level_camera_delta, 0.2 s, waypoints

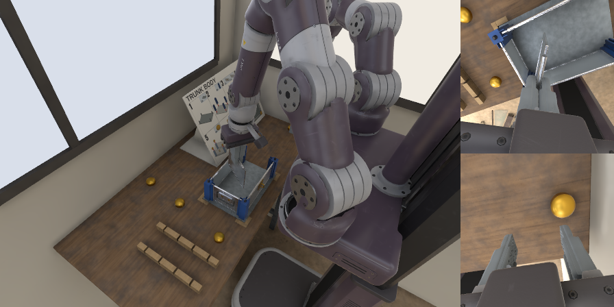R 326 704 896, 0 100 0, 53 0 85, 58. L 48 558 548, -1 100 0, 91 1 41, 5. Base. Camera 756, 3 70 71, 100 -5 0

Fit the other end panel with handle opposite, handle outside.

R500500500 L525497541501480500495 B500500500
